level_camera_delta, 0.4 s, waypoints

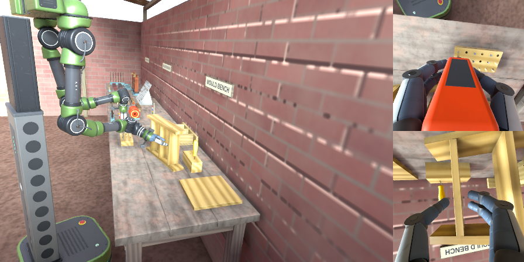R -157 571 1443, 75 50 44, -51 0 86, 34, tips 0 -26 145, 12 26 146, -12 25 146. L -496 568 1763, -1 100 0, -34 -1 94, 35, tips 0 26 144, 12 -26 146, -12 -26 146. Base. Camera 745, 3 31 95, 100 -8 0

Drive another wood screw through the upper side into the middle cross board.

R500499500500500500501t500499500i500500500m500500500 L499435500500500500485t500468485i500527491m500527491
